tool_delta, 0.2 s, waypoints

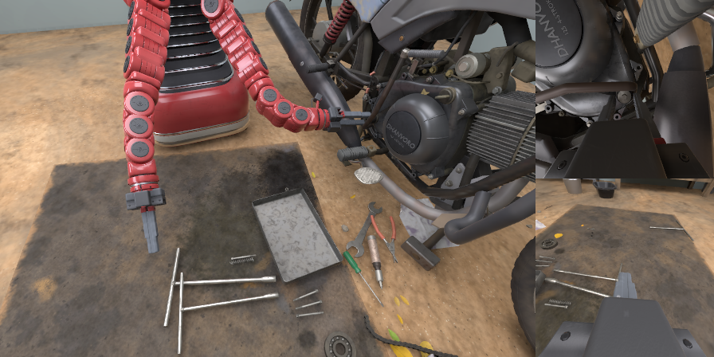R -248 591 270, 22 53 -82, -97 0 -25, 0. L 349 526 717, 98 6 16, -11 95 30, 32. Camera 794, 3 77 64, 100 -4 0

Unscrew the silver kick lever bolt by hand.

R500500499500500500501 L500497500489500550500
